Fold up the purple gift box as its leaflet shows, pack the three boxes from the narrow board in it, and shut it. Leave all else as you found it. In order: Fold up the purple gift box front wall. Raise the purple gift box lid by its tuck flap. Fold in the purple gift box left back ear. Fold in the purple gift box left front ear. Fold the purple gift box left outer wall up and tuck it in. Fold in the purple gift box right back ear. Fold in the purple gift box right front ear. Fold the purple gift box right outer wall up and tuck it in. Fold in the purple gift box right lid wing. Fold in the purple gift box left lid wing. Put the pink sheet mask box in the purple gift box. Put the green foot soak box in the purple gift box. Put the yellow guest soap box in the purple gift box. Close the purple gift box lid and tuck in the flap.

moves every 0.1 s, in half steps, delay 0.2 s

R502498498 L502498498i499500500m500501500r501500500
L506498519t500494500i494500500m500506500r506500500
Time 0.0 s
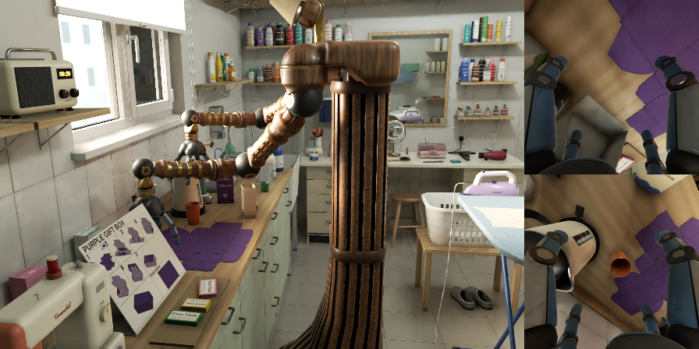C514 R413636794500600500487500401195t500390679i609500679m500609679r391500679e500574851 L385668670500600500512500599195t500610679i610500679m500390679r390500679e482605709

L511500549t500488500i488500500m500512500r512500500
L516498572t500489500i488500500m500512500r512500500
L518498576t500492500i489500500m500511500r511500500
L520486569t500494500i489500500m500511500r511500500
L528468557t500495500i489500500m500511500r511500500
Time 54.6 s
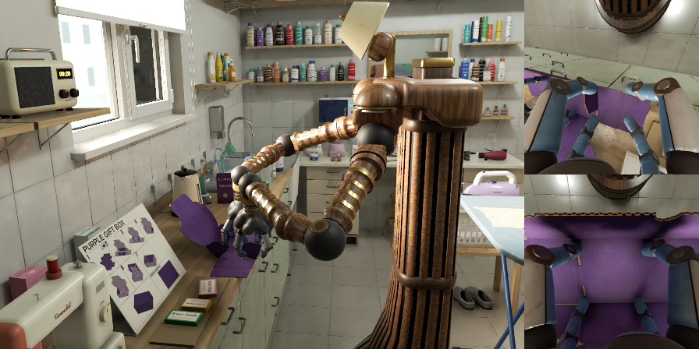C514 R474687712500600500419500441145t500418679i582500679m500582679r418500679e527602801 L488668645500588548569535436079t500549679i549500679m500451678r451500679e547616526

L518516446544484501500e637492459
L518530444548482503500e644504476
L518540444550480504500e641520496
L515544453546480505500e605510500
L512546469536484506500e553488494
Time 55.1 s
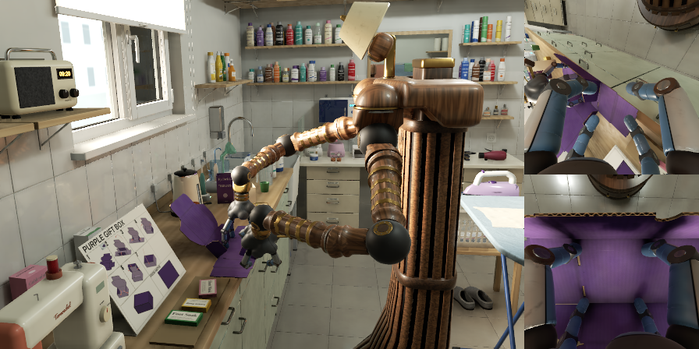C514 R474687712499600500419500441145t500418679i582500678m500582679r418500679e527602800 L492672632491564576575555463079t500549679i549500679m500451678r451500679e585616517

Ri501503502 L509548477528486505500e517476490
L506550479526486505500e505482492
Rr499503500 L505556476524486505500e502502500
L500574480e498534516
Ri501502501 L493586489e491554527
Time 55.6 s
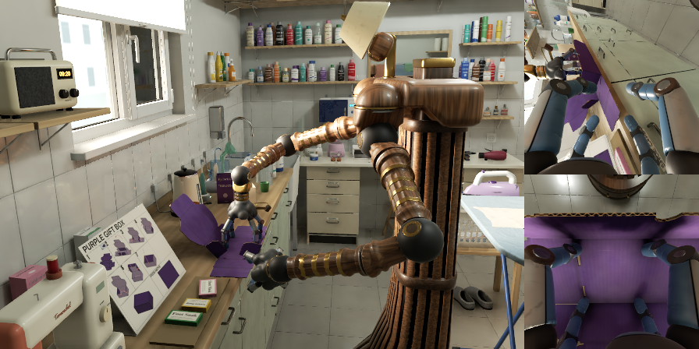C514 R474687712500600500419500441145t500418679i582500679m500582679r418500679e527602800 L494684624476537590575565493079t500549679i549500679m500451678r451500679e592613515

L485580504e481554528
Rr499503501 L482562518e471544525
L476536532e466528516
L477508540e461510506
L485476545496502500500e457480489
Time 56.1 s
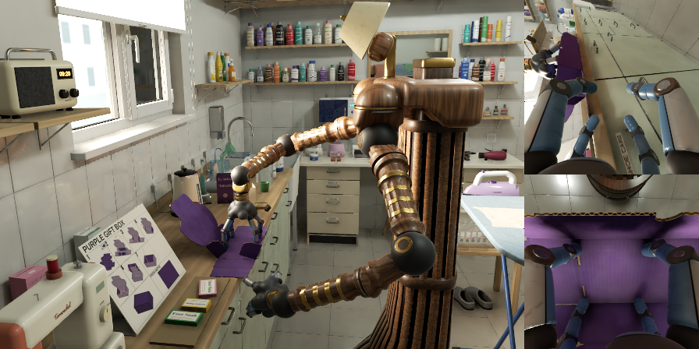C514 R474687712500600500419500441145t500418679i582500679m500582679r417500678e527602801 L490704624474533591575566497079t500549679i549500679m500451678r451500679e587626522

L491446541492508499500
Rm501500501r499503502 L493424525484514496500
L486414517478522496500
Ri502503502 L472406519472536497500e364370477
Ri502503501 L462406532466544496500m501499501e349380503
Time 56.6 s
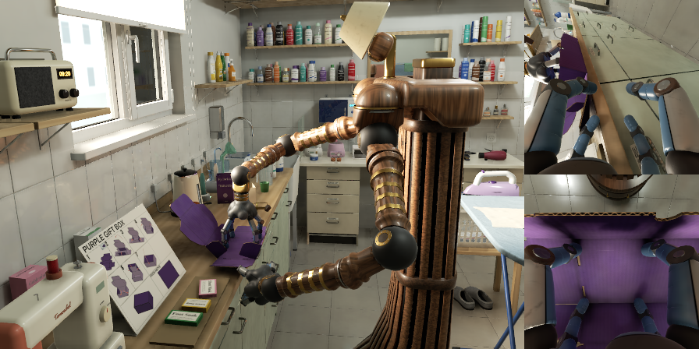C514 R474687712500600500419500441145t500418679i582500679m500582679r418500679e527602800 L487692633482541589575564486078t500549679i549500679m499451678r451500679e569608515

Rm501500500 L452410553464542498500m502499501e352412530
L440420570466536502500e362446549
L440440588475522503500e371458560
Rm500500499 L443460598484508502500m501498500
Rr499503500 L467480601
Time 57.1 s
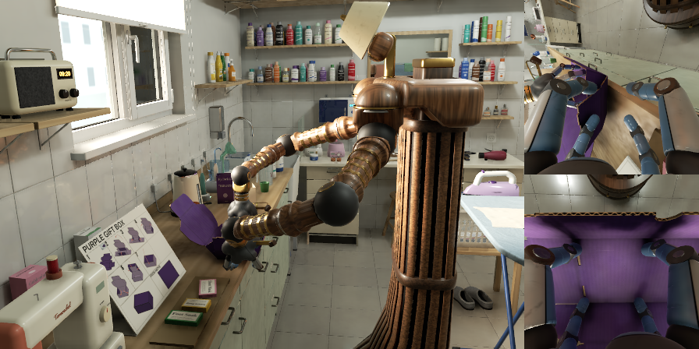C514 R474687712499600500419500441145t500418679i583500679m501582679r418500679e527602801 L475670645510567574564552444078t500549679i549500679m501452679r451500679e530585524

L491494600e427490556
Rr498503500 L506506587m500497501
L510510572m499497501
Rm499500500 L507508541
Rr498504501 L503502508
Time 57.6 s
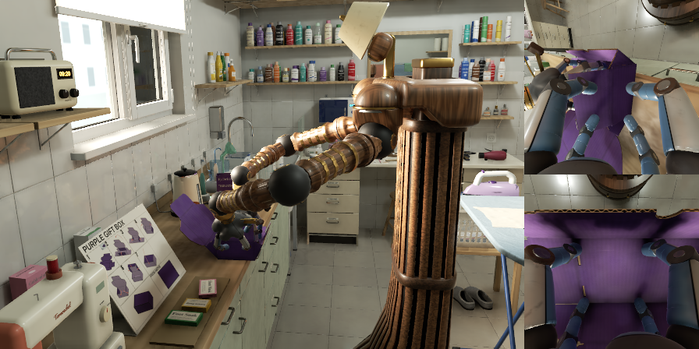C514 R474687712500600500419500441145t500418679i583500679m501582678r418500678e527602801 L470667671512570570563549440077t500549679i549500679m500452678r451500679e511581539

L496494461m500496501e523500478
L493488421e547500457
L503494398502500500500e571512442
L520508392504500500500e588526437
L542528396510496499500m501500500e610550436
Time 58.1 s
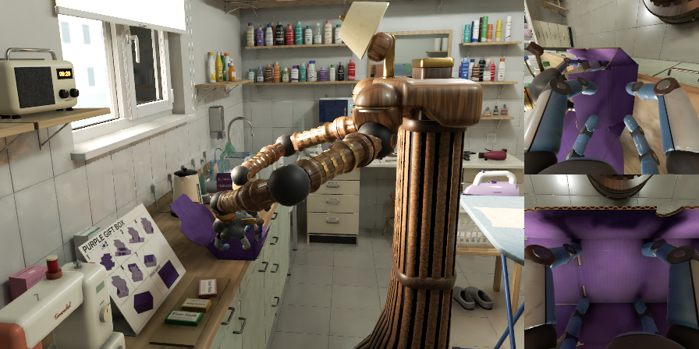C514 R474687712500600500419500441145t500418679i583500679m500582678r418500678e527602801 L469666662511570570563550440081t500549679i549500679m500449679r451500679e520582531

L552542411514492498500m500501500e621572445
L538530450512494497500m500502500e580550469
L514510485e523520494
Rr499503501 L502502502
hold
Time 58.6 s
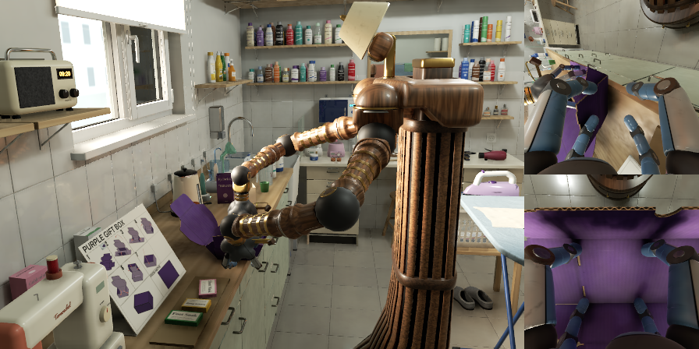C514 R474687712500600500419500441145t500418679i581500679m500582678r417500679e527602801 L478673641508563577565555448080t500549679i549500679m500450679r451500679e543593519

R504514502r499503501 L500494496
R504482504e496484504 L501474470502496500500
R503444508r498502501e495466511 L502452448502494500500
R507416513i499499500r500499500e498456518 L499440458484498502500e508442485
R510414521498502500500t500496499i502498499m500504500r497497499e504458523 L492438483459504504500e453408505
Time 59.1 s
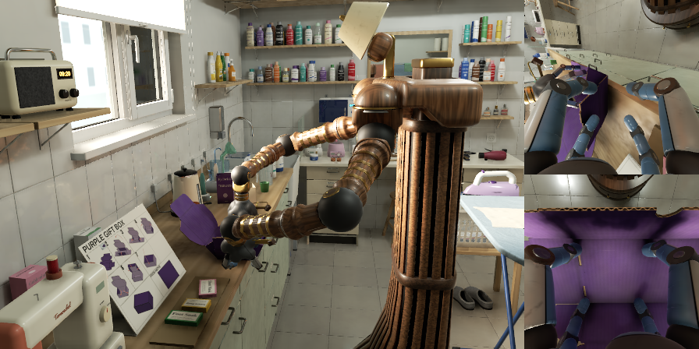C514 R473684712500600500419500441145t500418679i584502680m500582678r417503679e526598802 L478670636507563578567555450079t500549679i549500679m500451679r451500679e549590515

R511434547494512497500t500492499i507498499m500509500r493498499e526474539 L483438506443508504500e411398524
R512454574490522497500t500492500e550490560 L475442521439508505500e394406547
R520474593487532494500e572504573 L476448538441506507500e379396573
R524486605485536494500 L480458552445506506500e369408590
R524490609485538494500 L485472583455504505500e370482602
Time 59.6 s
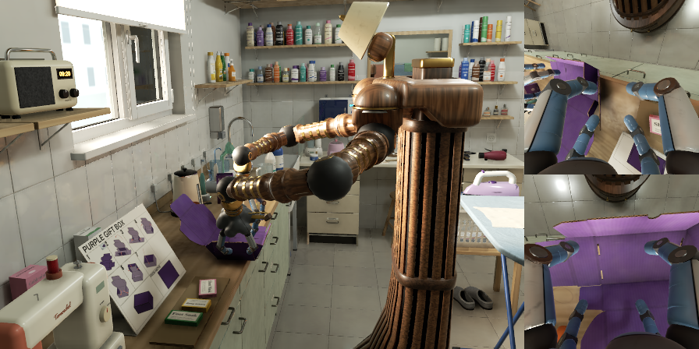C514 R476666724500600495413498451161t500410679i590501679m500590679r410501679e538592816 L473655633506589545562532429079t500549679i549500679m500451679r451500679e528563524

R518492607485538494500 L490486612465502506500e373560613
R500500587491530495500 L492498624473500505500e381596626
R481508564497522494500 L492502626475500503500e392596639
R455518543503514492500 L496514626477500504500e407594649
R432522531507508493500 L500526629481500504500
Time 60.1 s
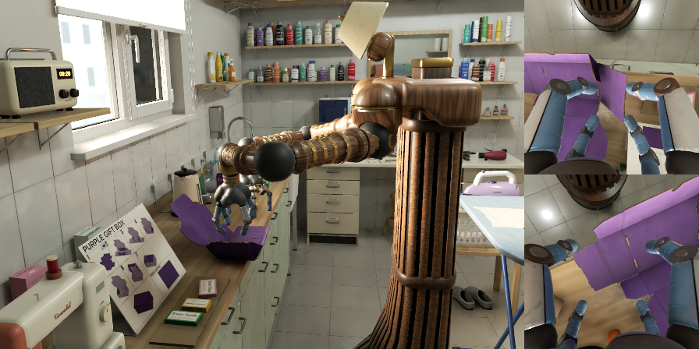C514 R479665750501598482402498481162t500409679i591500679m500591679r410501679e558596830 L470650658502599512560508420079t500549679i549500679m500451679r451500679e497574554

R426524516505506494500 L509548620488500503500
R429524504500508496500 L515570602
R452516499498506500500 L516586576
R480506496 L513592550e494552552
L509594527e503550530
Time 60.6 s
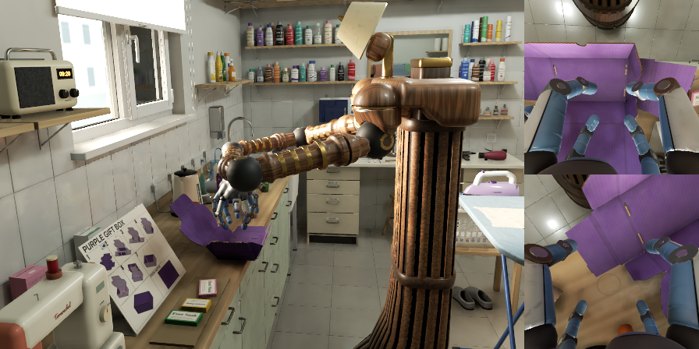C514 R462671757507598483401505490162t500409679i591501679m500591679r410501679e547597822 L470662688501600499560499420079t500549679i549500679m500451679r451500679e484588587

L507594513e508552519
L504578504e509544511
L504552500
R499498490494500499500 L504536498
R498498480482502498500 L502530498
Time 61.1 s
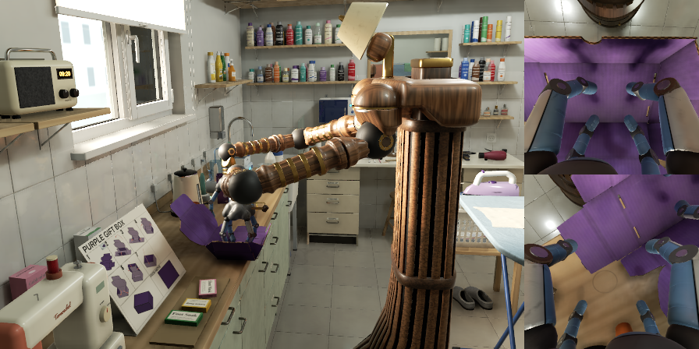C514 R461672757506598483401504490162t500409679i591500679m500591679r410501679e547598822 L471685694501600500560499420079t500549679i549500679m500451679r451500679e485598592

R497502473474502497500e507530493 L502528496
R495504473472500499500e507532493 Lr500500501
R493504471472502499500
R493502471472502499500
R496500479480500498500
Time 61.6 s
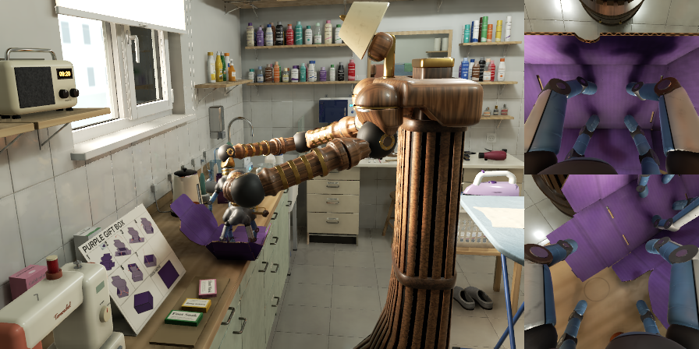C514 R460672751507593464401504490162t500409679i591500679m500591679r410501679e549605821 L471687695500600500560500420078t500549679i549500678m500451678r451500678e485599593

R499500490492500499500 Lr500499501
Li500499501
Lm500498501
Rm501500500
Rm501500501 Lt500499501r500499502
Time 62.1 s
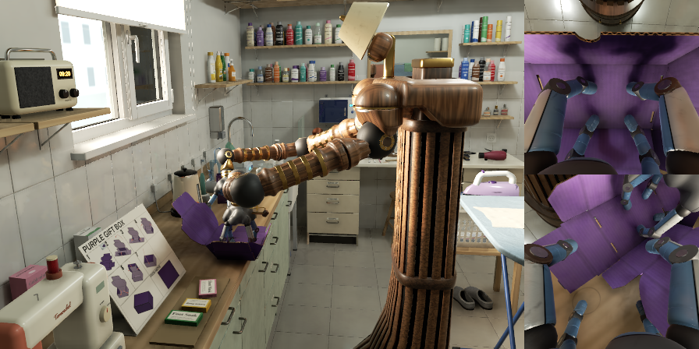C514 R459672747507588453400504491162t500409679i591500679m499591679r410501679e550609820 L471687695500600500560500420078t500550679i549500678m500451678r451500678e485599593

R509498495496500502500
R538494488485502508500m501500501 Li500499502m500498502
R568490483476504513500e593554531
R583488481474504513500m501499500e608560528
R581488477478504514500e605560516
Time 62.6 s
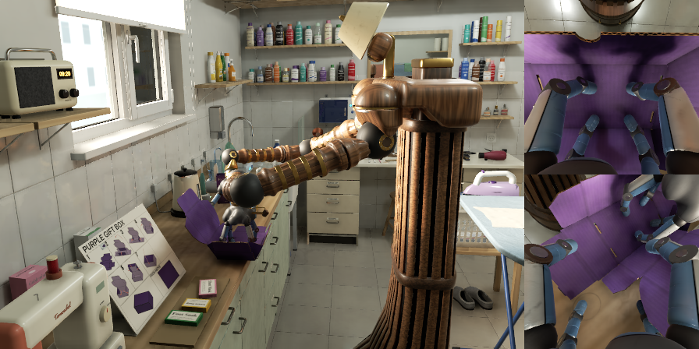C514 R466671745501584445400497493163t500409679i591500679m500591679r410501679e562616824 L471687695500600500560500420078t500549679i549500679m500451679r451500679e485599593

R579492475481504512500e600558507
R571496476485506510500
R543500475495514511500 Lm500497501
R515506474505522513500m504498500
R501508474509522513500m505496500
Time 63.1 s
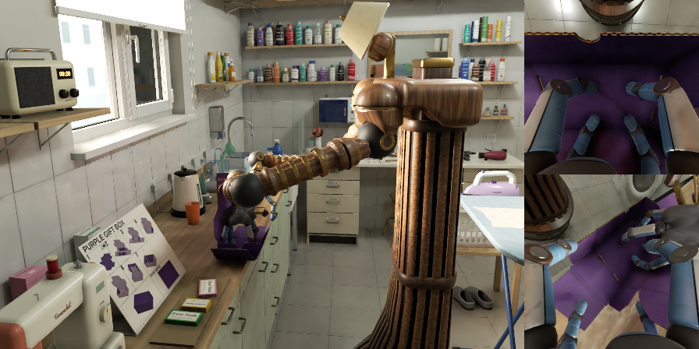C514 R484669738486575435401484503165t500409679i591500679m497594679r410501679e588630826 L471687695500600500560500420078t500549679i549500679m500451679r451500679e485599592

R494508477509518513500m506495500 Lt500500499i500499501
R486506480501512510500t500501500m506495500
R479502486495508508500m505494500
R479500492493504505500t500502500 Li500498501m500496501r499498501
R479500494494500503500m503495501
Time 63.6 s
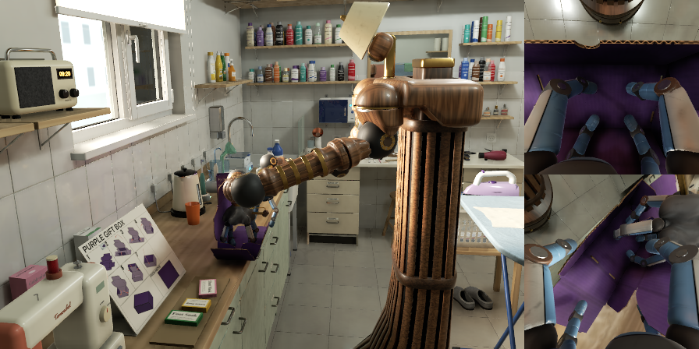C514 R481671734469574441405474518164t500408679i591500679m501592678r410501679e594636822 L471687695500600501560501420078t500549678i549500679m500452679r451501679e485599592

R480500496494500503500
R482500496493502505500m500499501e497506494 Lt500500501r499498502
R488500497e498502498
Rm498501500e498502498
Rt500503501m498501500 Lt500501501m500496501
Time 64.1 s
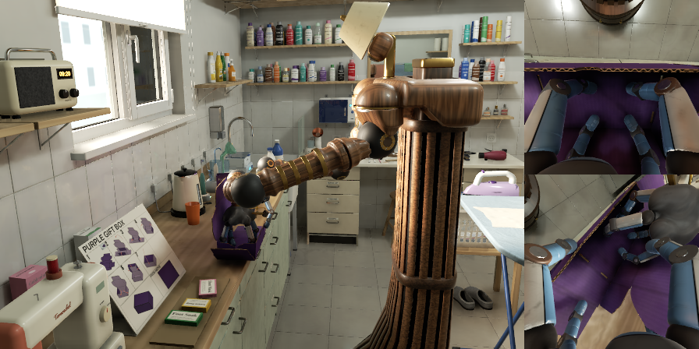C514 R477670733466570437406473520161t500408678i591500679m503588679r410501679e594638821 L471687694500600500560500420078t500549679i549500679m500451679r451500679e485599592

Rt500504501m498502500
R498500498498500502500m498502500
R498500500490498503500t500504501
R498504500483496504500t500504501m499501500 Lm500496501
R498508500 Lt500502500
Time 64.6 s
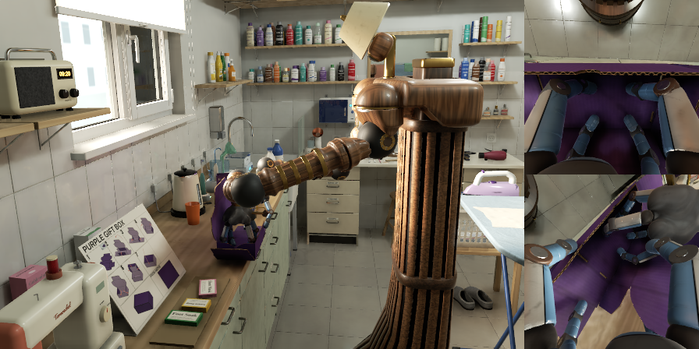C514 R477670733467566433406473520162t500408679i591500679m500590679r410501679e595639820 L471687694500600500560500420078t500548679i549500679m500451679r451500679e485599593

R500510500496500502500t500504500
R500512498 Lm500495501
R498512496r499499500 L502518496r498498502
R498510496r497498500 L503482494t500502501
L499438492t500500501m500497501e493466489
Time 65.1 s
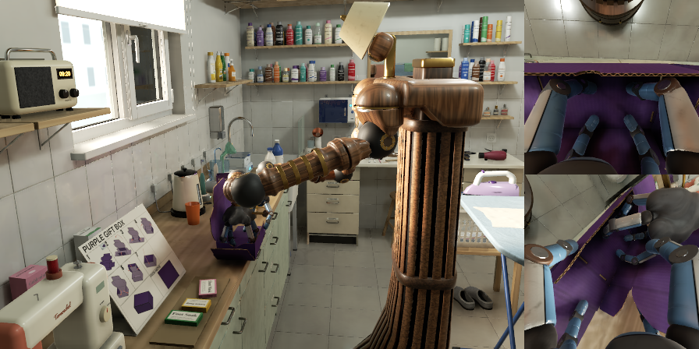C514 R477672733466564431406472520161t500410679i591500679m500591679r413502679e597642818 L471687694500600500560500420081t500550679i549500679m500449679r451500679e485599592

Rr492497500 L497402488500502500500t500499500i500501500m500502500r500501500e490446483
Rr490497500 L500392478500502500500i500501499m500504499r502501498e492444479
Rr489497500 L500392466e498446468
Rr489496499 L496396449r501501499e506448448
Rt500502500m501500499r488495499 L497416421504500498500m500501500e521458424
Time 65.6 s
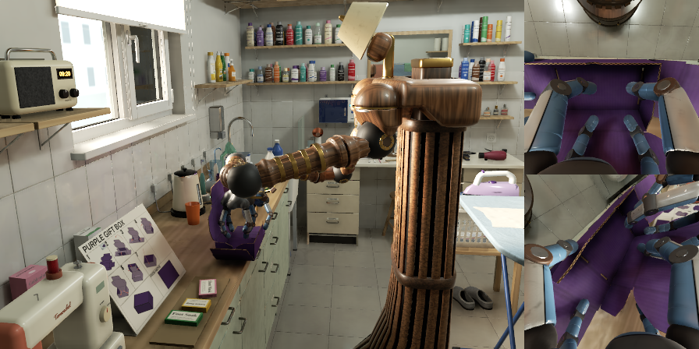C514 R477672733466564431406472520161t500410679i591500679m499591679r415502679e597642818 L470663690499600501559501419080t500549679i549499679m500450679r451499679e484587586

Rr487495498 L499442399508500497500e540478394
Rr486495498 L501470381513500495500e563502372
Rm502501500r485495498 L502490371517500496500e581518368
Rr484495498 L505498368517500496500e598526366
Rt500502501r483494498 L507500368517500496500e609528375
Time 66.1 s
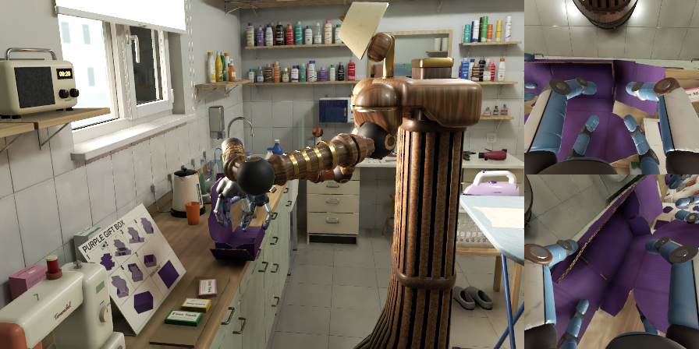C514 R476672733466564431406472520161t500410679i591500679m499591678r414501679e597642818 L470650663501599510559508420079t500549679i549499679m500451679r451500679e497583556

Rm502500501 L513510385523498496500e619544391
Rt500501501r482494497 L519526403529494495500e627564408
L525538416533492496500e635570423
Rr481494496 L532548429537490494500e641552429
Rt500502500m501499500r480493496 L537558440543488495500e639534441
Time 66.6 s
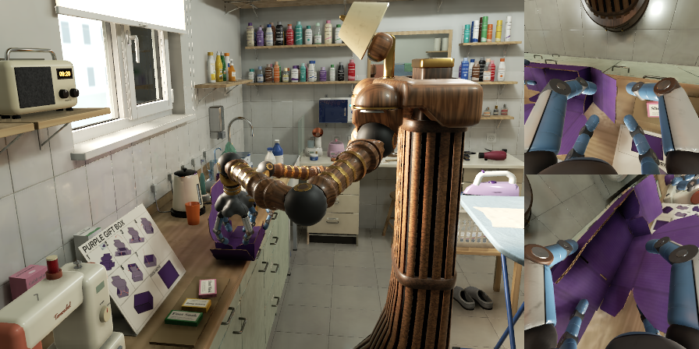C514 R476672733466564431406472520163t500409679i591500679m500592679r413501680e597642818 L473654634504594534562525426079t500549679i549499679m500451679r451500679e532596526

Rm501498500 L535566454549486497500e638534455
Rr479493496 L529572471556484500500e630546474
Rt500502500r479493495 L523576491560482501500e613566497
Rr478493495 L517576508560482501500e595584517
Rr478493495 L513564530544488501500e547572525
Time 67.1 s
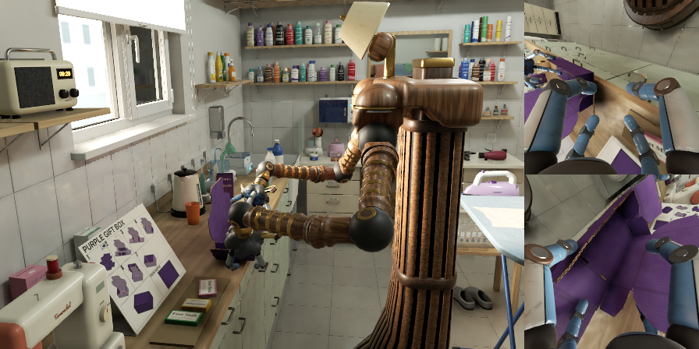C514 R476672733466564431406471520162t500409679i591500679m500591679r412501679e597642818 L481672625498567574571553454079t500549679i549499679m500451679r451500679e568609516

Rt500502500r477493495 L508548555518500500500e491544523
L493508566492514499500e434512519
Rm502499500r476493494 L471458559476528499500e389488520
L455434559470530501500e368482529
Rr475492494 L450438569472524503500e361468535
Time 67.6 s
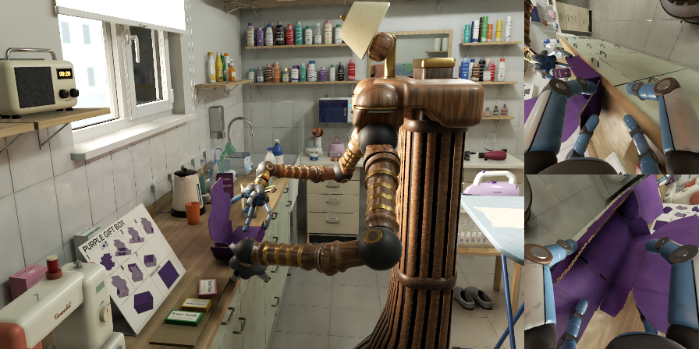C514 R476672733466564431406471520162t500409679i591500679m500591679r412501679e597641818 L480677638503557582569558457079t500549679i549499679m500451679r452500679e562619522

L453452581480514502500e369458538
Rm501500500r474493494 L456468588488504503500e389466542
L471482581494500503500e419482539
Rr473493493 L490492567
L502500555
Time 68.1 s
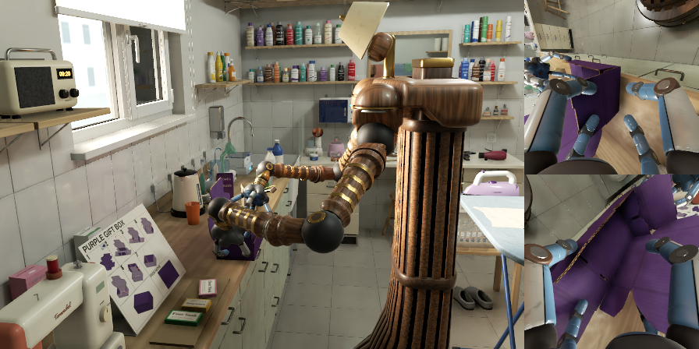C514 R476672733466564431406471520162t500409679i591500679m500590679r412500679e597641818 L468667659512570570562550439079t500549679i549500679m500451679r451500679e531610533

Rr472493493 L507506549
Rr472493493 L509514545498498500500
Rm501500500r472493493 L509522543492498501500m501498501e463490526
L508522537477500504500m501497501
L507520527461502506500
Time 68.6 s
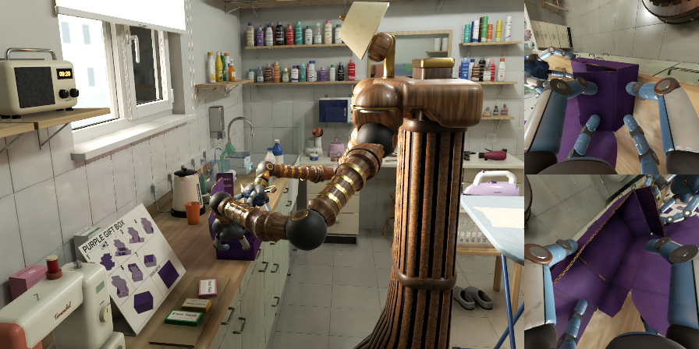C514 R476671733466564431406471520162t500409679i591500679m500591679r411500679e597641818 L469669671511572568562549439077t500549679i549500679m499453678r451500679e523611539

L506518521449500508500m501497501
Rr471493492 L506520519441500509500
L504522517437500509500
L502520516437500509500i500501500m499499500e401440632
Rm500500501 L503514510451500507500m499500500e436480604
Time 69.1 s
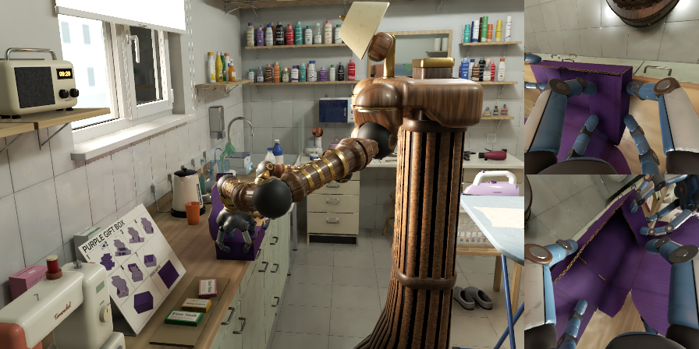C514 R476671733466564431406471520162t500409679i591500679m501591679r411500679e597641818 L470676676505596529560520422080t500549679i550499679m501449679r451500679e497589558

Rr470493492 L502506504475500505500m499501500e472498553
hold
hold
R502512500t500503500m500499500r469493492 Lm499502500
Lt500497500i498501501m499504500r502500500
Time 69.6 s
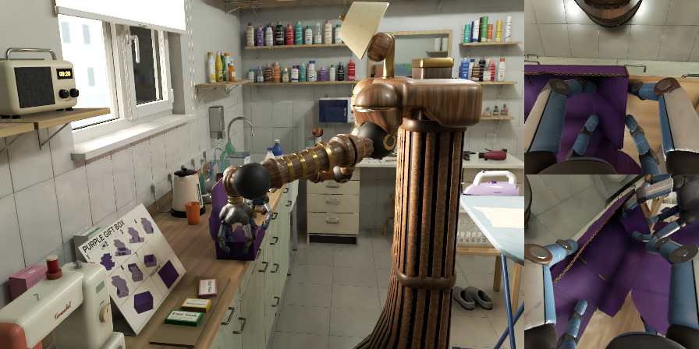C514 R476671733466564431406471520163t500409679i591500679m500592679r410500679e597642818 L470678676501600508559506420081t500550679i550499679m500449679r451500679e489586571

Rm500498499 L500504498496500500500t500494500i495501500m499506500r505500500
L496508496492500501500m500507499
Rr469493491 L496512498490500501500t500499500i494500500m500507499r505500500
Rt500502501r468493491 L496512498490500501500i494500500m500507499r505500500
L496512496i500500499m499501500r505500500
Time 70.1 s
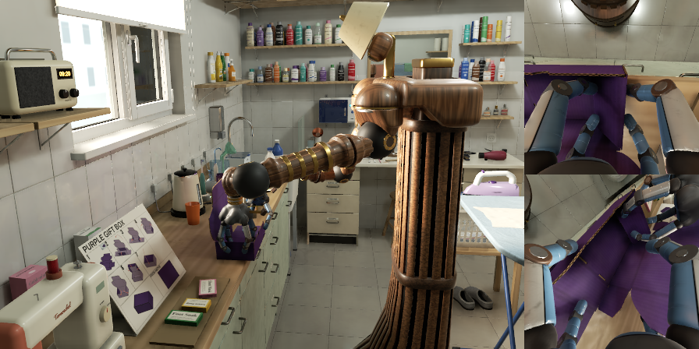C514 R476671733466564431406471520161t500410679i591500679m500590678r410500679e597641818 L470679676501600503559502419071t500545679i546500679m501454679r456500679e488586574

L499512492r505500500
L501514490i502500500m499498500r505500500
Rm500501501r467493491 L501514492r505500500
L501512492r505500500
L501510494r505500500
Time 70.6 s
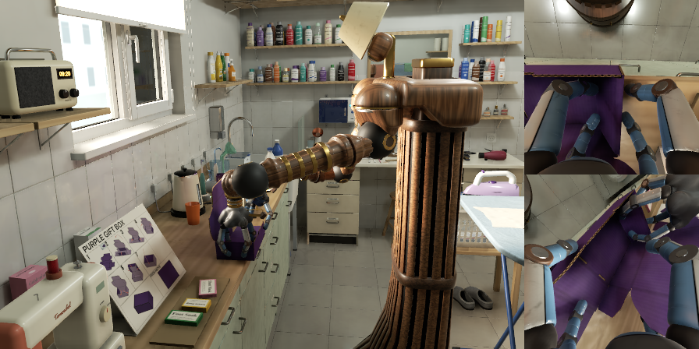C514 R476671733466564431406471519162t500409679i591500679m500591679r410500679e597641818 L469683674500600501559500419072t500546679i546500679m501454679r464500679e488587574

L499510494r505500500
Rt500502500r467494490 L499510494r505500500
L499506494r505500500
Rm501498500r466494490 L501504494r505500500
L501504494r506500500
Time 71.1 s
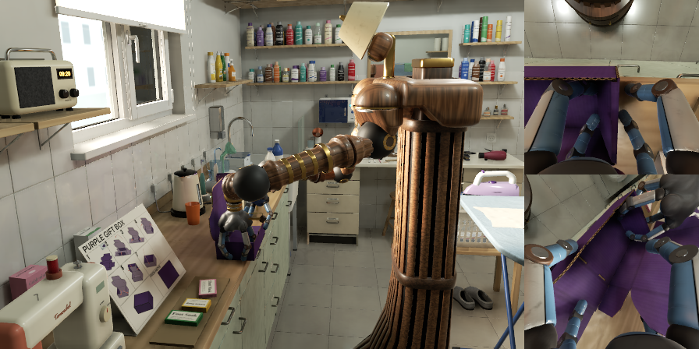C514 R476671733466564431406471520163t500409679i591500679m500592679r410500679e597641818 L469685673501600501559500419072t500546679i547500679m501454679r470500679e489589573

L500504496r506500500
Lr506500500
L500504498r506500500
Rr465494489 Lr506500500
L502504498r506500500
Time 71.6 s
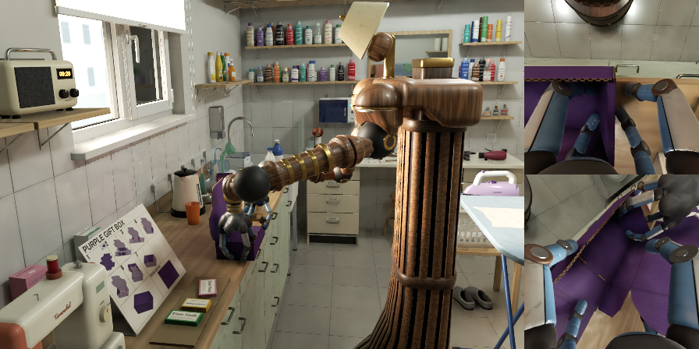C514 R476671733466564431406471520162t500409679i591500679m500591679r410500679e597641818 L468686672500600501559500419072t500546679i547499679m501454679r479500679e489589573

Rt500501500 L502506498r504500499
L502508500t500490497i486501496m499514496r514499492
L502510500t500480492i471501488m499529488r527499481
L502510498t500473487i460501480m499540480r536499472
Rr464494489 L502510498500500500500t500482491i465502483m498534483r534497474
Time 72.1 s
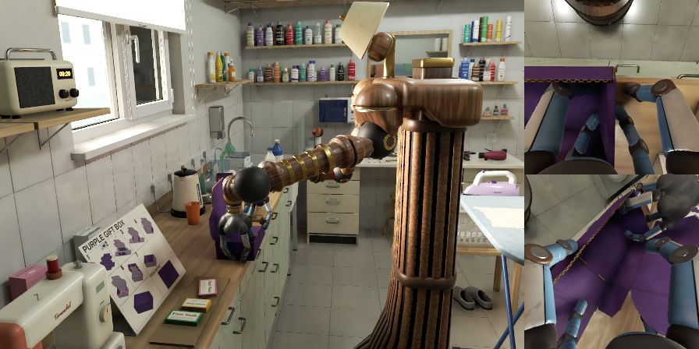C514 R476671733466564431406471520162t500409679i591500679m500591679r410500679e597641818 L468687672500600501559501419056t500535676i541498677m502460677r485503678e489590573

L502508498502500500500t500493497i476503488m497523488r528494479
L504506500504500500500t500496500i488502495m498511496r523494485
Rt500503500 L502504500506500499500t500501503i495502500m497504500r517493491
Rr465494488 L502504500t500507505i503503504m497496504r509493497
Rt500504500 L502506500504500498500t500513506i510503506m497489506r501493501
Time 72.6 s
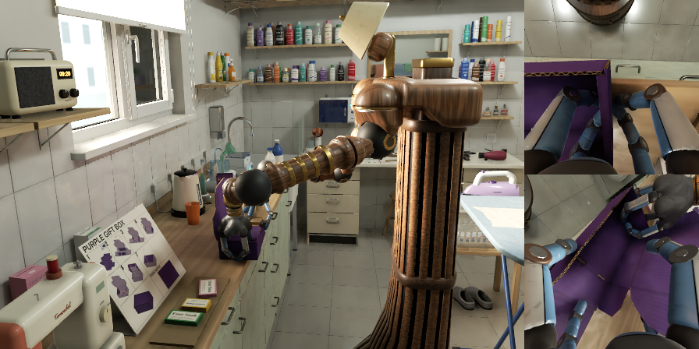C514 R476671733466564431406471519163t500408679i591500679m500591679r409500679e597641818 L468689671501600503559502420021t500521670i521497670m503481670r496507672e491592571

Rt500504501 L504508500506500499500t500515506i515503506m497484507r494493504
L504508502t500504502i502503501m498498501r505493497
Rr466494489 Lt500492497i486502493m499514493r519494486
Rm499500500 L502510502502500500500t500485493i476501487m500524487r529496477
Lm500521487
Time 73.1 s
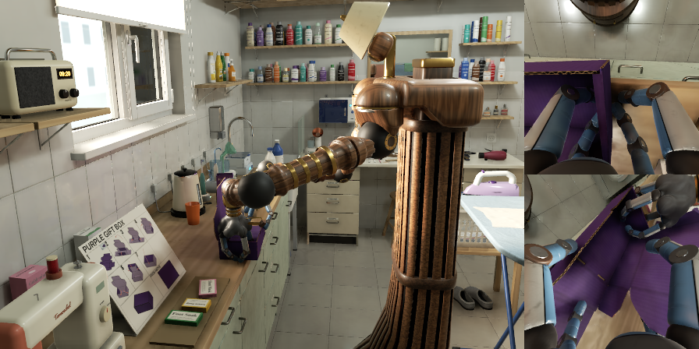C514 R477671732466564431406471519162t500409679i591500679m500590679r408500678e597641818 L468688671501600506559504420032t500527673i525499673m500475673r495504674e492592569

Rr467493490 Lt500495497i484502491m499515491r524494482
Rt500504501 L506504503t500502500i494503497m498506497r515493489
Lt500508503i502503501m498498501r508493495
Rm501500500 Lt500513506i510503505m498490505r499492501
Lt500504502i500503500m498500500r509493494
R502504514503494494500r468493490 Lt500493497i486503492m498514492r522493484
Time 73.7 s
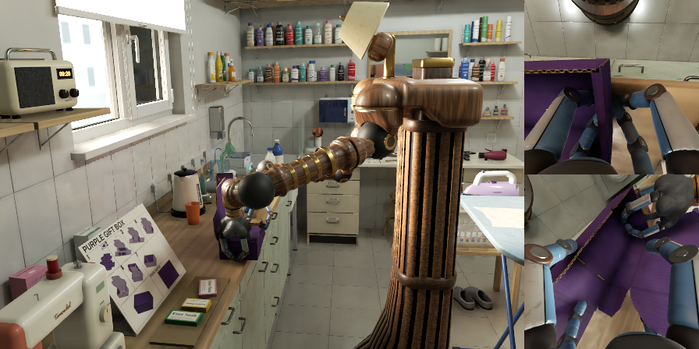C514 R477671733466564431406471519162t500409679i591500679m499591679r408500678e597641818 L468689671501600507559505420026t500524671i522497671m502478671r496506673e492593568

R505492529511486489500t500505500 Lt500489494i480503488m498520488r526494479
R502490536515492488500 Lt500490495i481503489m498518489
R501496524t500502500r480496493 Lt500493497m497516490
Rr489498496 Li483503491m497515491
Rt500501500i495500501m500495501r510503505 Lt500494497
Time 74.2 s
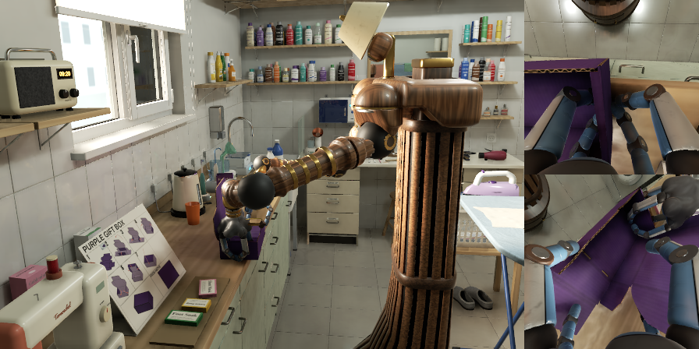C514 R477669738474572435404475511159t500412679i591500679m500591679r389495674e591633824 L468689672501600507559505420021t500521670i522497671m503480670r498507672e492593568

R502498498500500500500t500505500i488500501m500489501r523504507 L502498498t500497498i487503493m497512493r520493484
Rt500510501i482500501m500483501r531504508 Lt500503501i495503498m497504498r513492491
Rt500510500i484500500m500485500r525503504 Lt500509504i502503502m497496502r505492497
Rt500509500i489500500m500488500r516501501 Lt500513505i510503505m497488505r497492502
Rt500510499i492500499m500489499r511501499 Lt500514506i514503506m497485506r493492504
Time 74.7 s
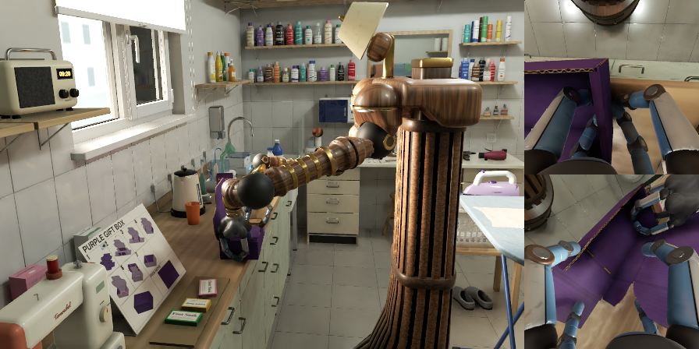C514 R477669739474572436404475511143t500418680i577500680m500580680r412499681e591633824 L468689672501600507559505420024t500523671i522497671m503479671r498507672e492593568

R502500498t500510499i492500499m500489499r509500499 Lt500511505i511504505m498489505r496494503
R502500502502500498500i496500499m500492499r504500499 L502506500t500497499i493502497m499508497r512496492
R502498518509502495500t500509499i497500499m500492499r503500498 L502514500t500486494i477501488m500523488r527498480
R502492536519504488500t500507500r501500499 L504518498t500482491i473501484m500527484r530498475
R500480554529504477500t500506500 Lt500488494i478501487m499522487r527498478
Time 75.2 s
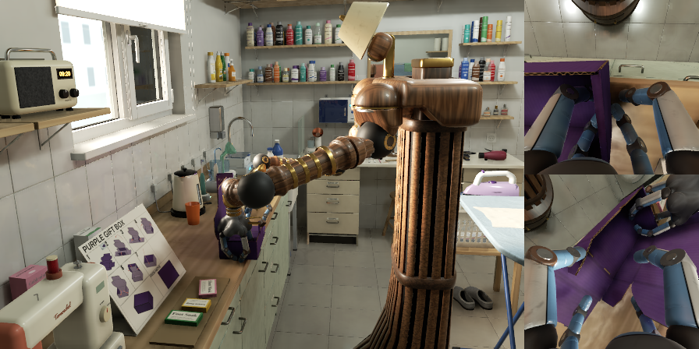C514 R477669739475573436403476511125t500427679i565500678m500572679r428500680e590632825 L468688672501600507559505420037t500530674i528499674m500473674r494501674e492593568

R505472559532504469500i499500500m500497500 Lt500497499i484503492m498514492r522494483
R534480534524504481500t500496501i505500501m500504501r496500500e473436529 L504504498498502500500t500504502i493504498m497506498r513494491
R562496505513502493500t500498500i504500501m500503501r501500500e524480519 L504500498t500509504i501504502m497498502r506493497
R547502495506500501500t500492500i511500501m500509500r497500500e525498509 L502500498500506500500t500514506i509504505m497490505r498493502
R512500497504500500500t500497500i505500500m500504500r502500500 L496502500500512500500t500515506i514504506m498485506r493493505
